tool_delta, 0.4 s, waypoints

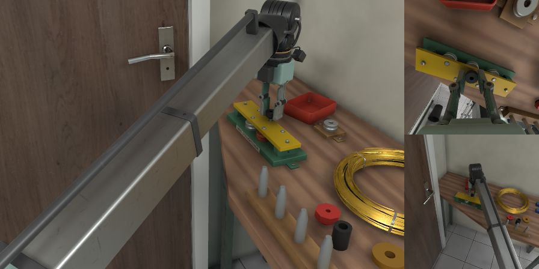R 169 448 896, 0 100 0, 71 0 -70, 26. Base. Camera 519, 0 50 87, 100 0 0

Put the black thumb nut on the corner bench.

R504511475500500500474 B500500500
